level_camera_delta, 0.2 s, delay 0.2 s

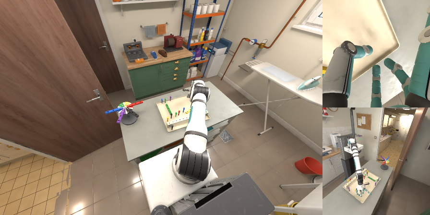R 347 872 868, 13 94 32, 91 -24 34, 33, tips 0 -25 146, 113 -37 129, 15 20 147, -14 20 147, -112 -36 130. Base. Camera 933, 0 78 63, 100 0 0

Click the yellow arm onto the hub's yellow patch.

R499473488493477494499i500500500m500499500r500500500l500500500 B500500500
